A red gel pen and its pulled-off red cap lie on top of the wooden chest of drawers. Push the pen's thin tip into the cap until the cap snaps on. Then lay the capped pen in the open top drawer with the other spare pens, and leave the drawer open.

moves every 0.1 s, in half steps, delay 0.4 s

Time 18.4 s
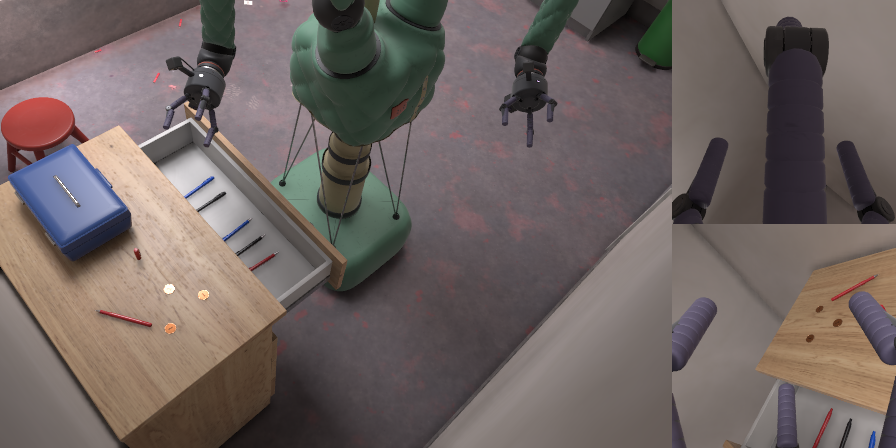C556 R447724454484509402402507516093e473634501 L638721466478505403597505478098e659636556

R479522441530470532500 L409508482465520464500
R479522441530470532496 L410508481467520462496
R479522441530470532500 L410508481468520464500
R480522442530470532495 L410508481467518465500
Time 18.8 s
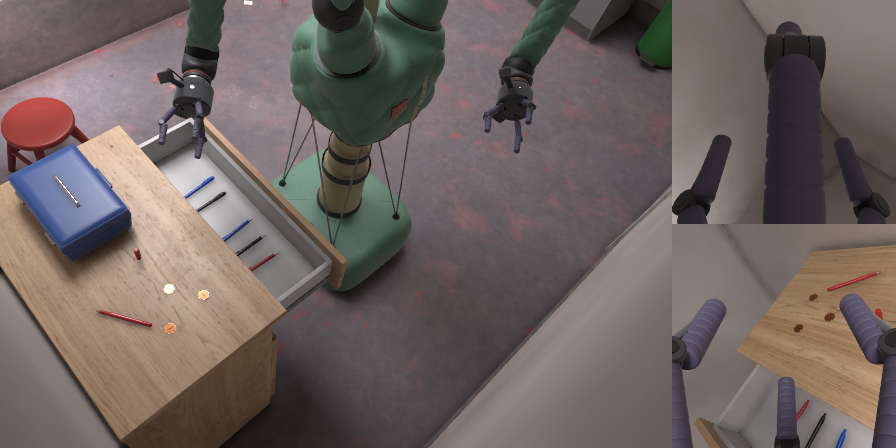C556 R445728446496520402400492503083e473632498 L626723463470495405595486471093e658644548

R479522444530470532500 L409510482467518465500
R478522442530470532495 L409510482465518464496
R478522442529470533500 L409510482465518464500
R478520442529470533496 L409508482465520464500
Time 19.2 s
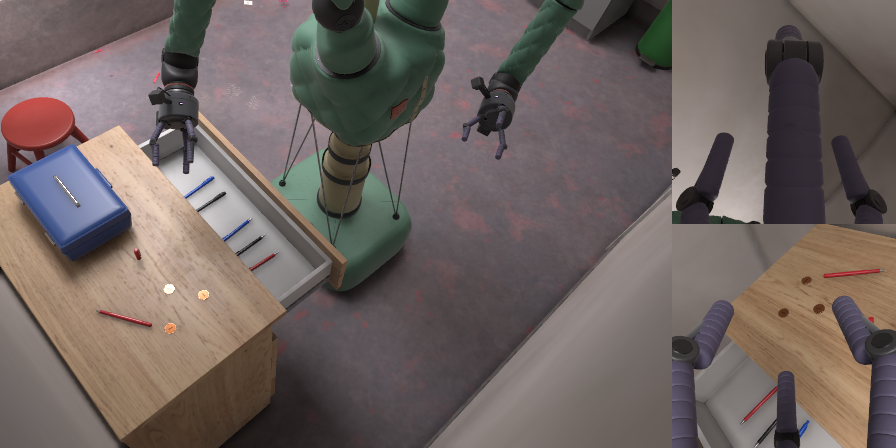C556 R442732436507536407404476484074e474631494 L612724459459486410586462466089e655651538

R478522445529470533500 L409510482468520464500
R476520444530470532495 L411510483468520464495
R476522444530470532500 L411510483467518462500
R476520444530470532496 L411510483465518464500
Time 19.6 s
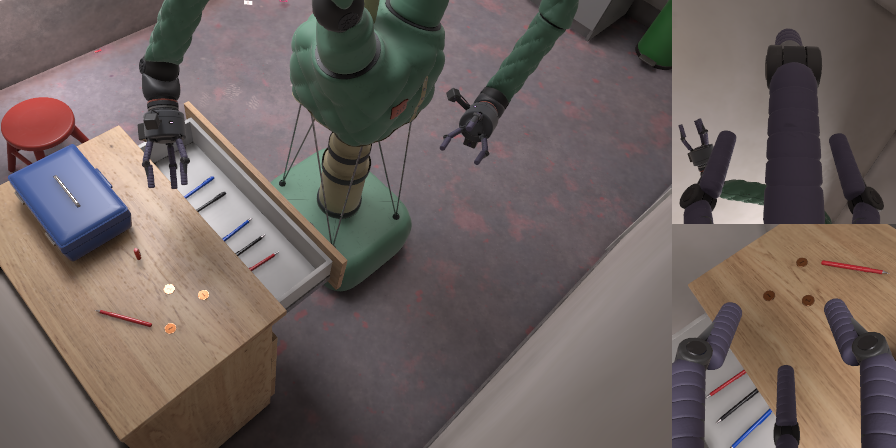C556 R439736426514552416414464464064e474630490 L598726456447479418573440468085e650657529

R476522444529470533500 L411510483465518464500
R476520444529470533495 L411512483468518464496
R476520444528470532500 L411512483468518464500
R475520443528470532495 L409512482468520464500
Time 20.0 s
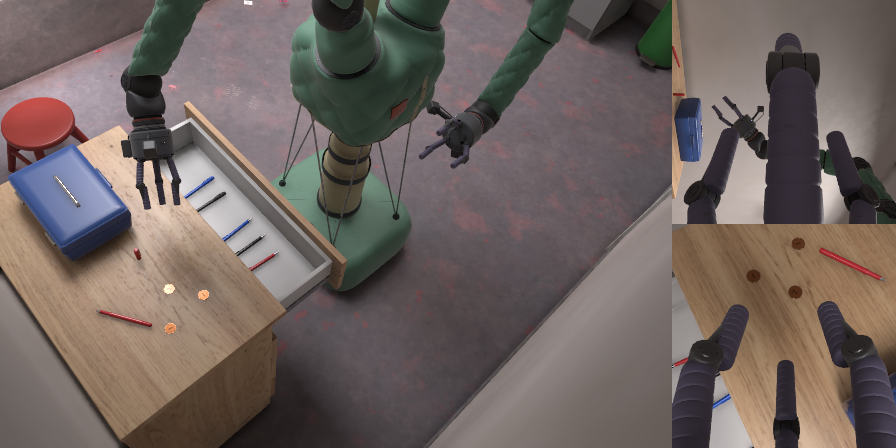C556 R435740417517567428429458444054e473630485 L584728452434477428556422473080e643660521

R475520443528472532500 L409512482467520462500
R475520443529470533496 L411512483465520464496
R475520443529470533500 L411512483465518464500
R475520443529470533495 L412512482465518464500
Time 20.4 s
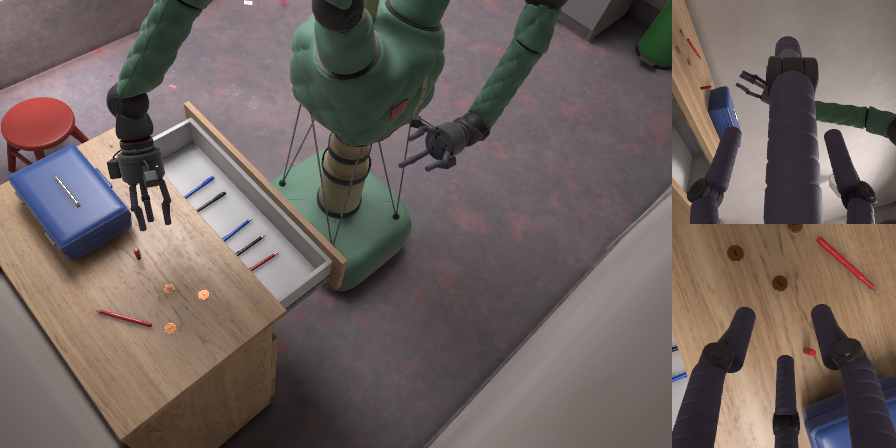C556 R432744408515580442447457427045e472632478 L570731449423480439537409484076e634662515

R476520444529470533500 L412512482467518462500
R475520445529470533500 L412510482467518462495
R475520445530470532500 L412512482468518464500
R473520447530470532500 L412512482468518464500
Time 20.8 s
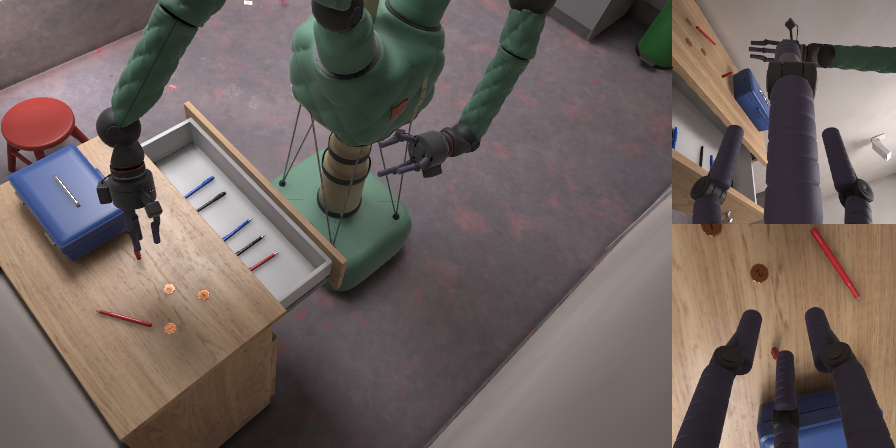C556 R428748398508590458467462413036e471635470 L555733446414486451518402498072e625663509

R475522448529470533500 L412512482468518464500
R478524454529470533500 L412514482467518462496
R479526458529470533500 L412512482465518464500
R481528462529470533500 L413512481465518464500
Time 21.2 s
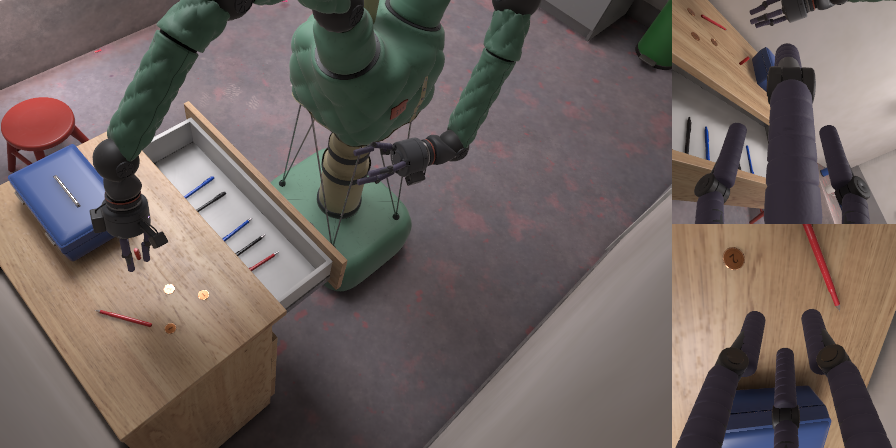C556 R424752389498596473488473405031e471642461 L542735442408496462498401515067e615661505

R482530464529470533500 L415512482465520464500
R481530465529470533500 L415514482467520462497
R482528466529470533500 L416512481468518464500
R482526466528472532500 L418512482470516465500
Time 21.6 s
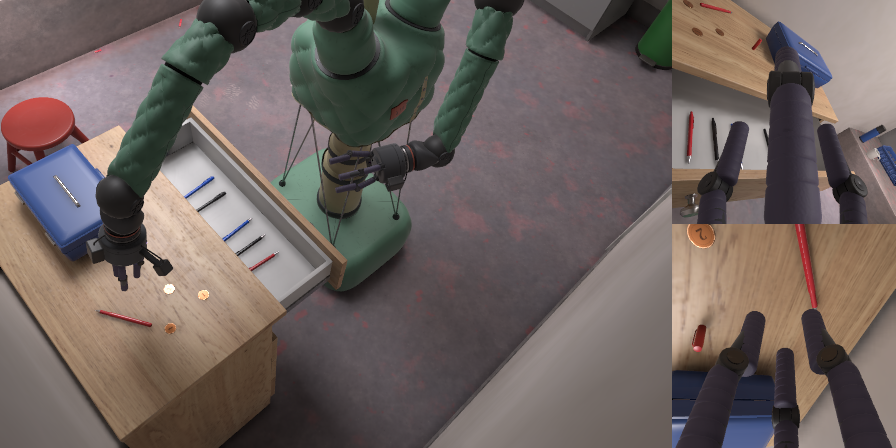C556 R420756381484598487507488401031e472652453 L528738439405508471482407533063e604660503

R485522472523476528500 L429510484473514471500
R488516478519480521500 L446508490478512476500
R493510487512488514500 L465504494484508485500
hold
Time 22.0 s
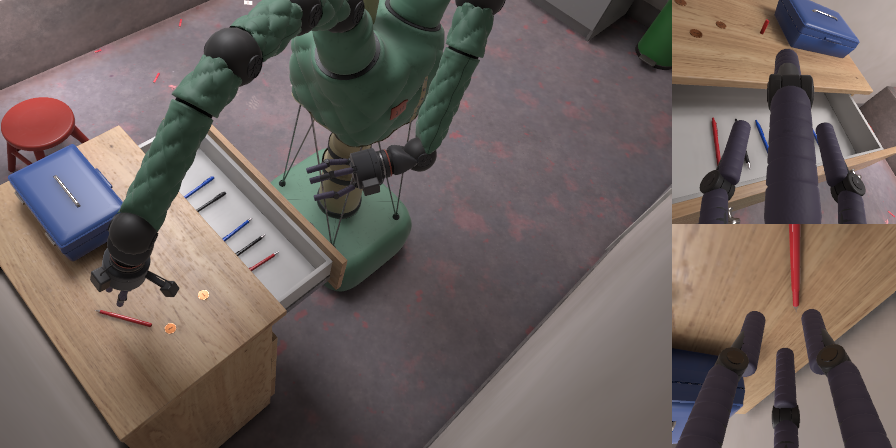C556 R417761375468595499524507403031e475664445 L514741435405522478469420552060e593659501

hold
hold
hold
hold
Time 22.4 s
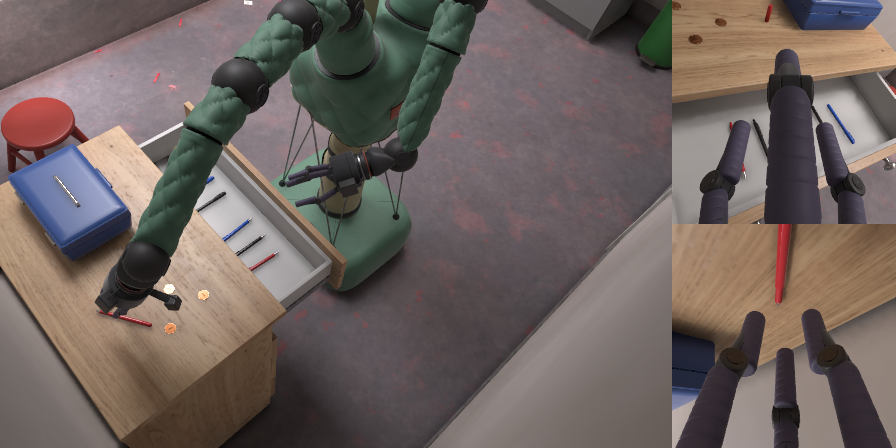C556 R415765370456590505533521408031e478675440 L504742433408533481463432564060e585659501

hold
R500494506 L500494506
R502492507500498500500
hold
R502494507
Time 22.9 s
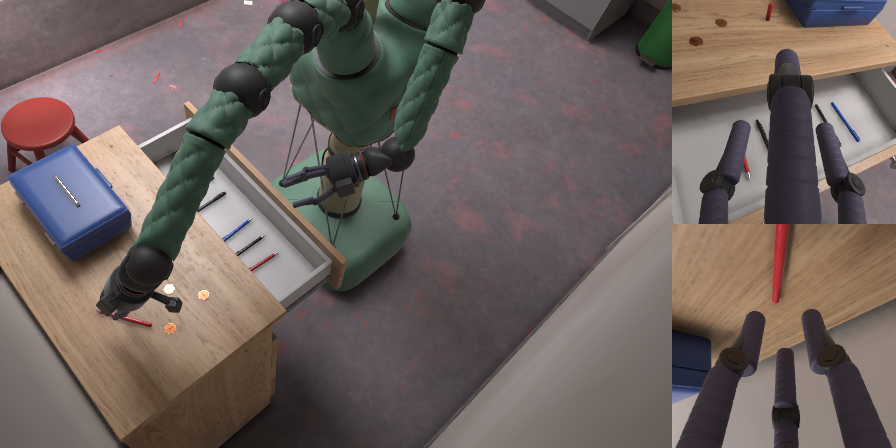C556 R415765370455589505534523409031e478676440 L503743432408534481462434565060e584659501

hold
hold
R499506504
R497520506 L502496504
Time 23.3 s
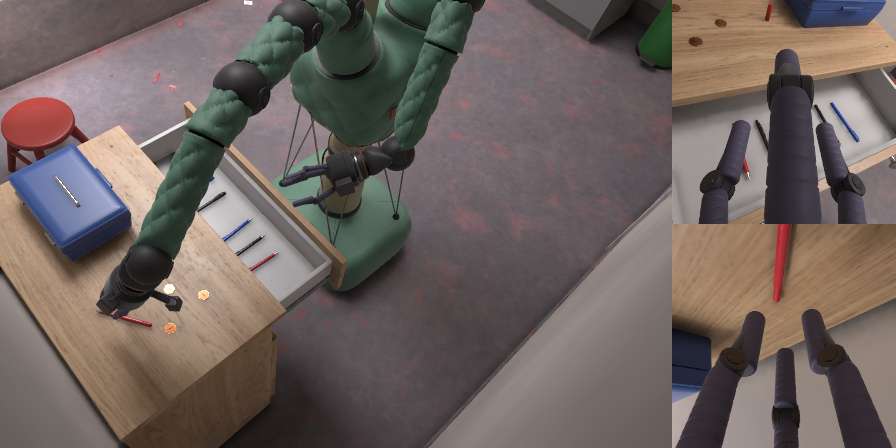C556 R415765370455589505535523409031e478675440 L503742433408534481462434565060e584659501

R496544507
R495562509
R495568509 L500496503
R496560507
R497544506
